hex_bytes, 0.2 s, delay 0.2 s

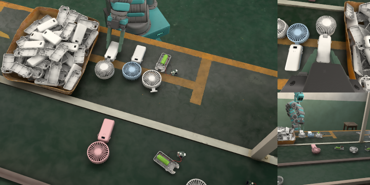R -118 1124 804, -18 82 -54, -95 0 31, 43. Camera 1922, -1 89 46, 100 1 0

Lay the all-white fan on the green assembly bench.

7F280380D8008008008F3
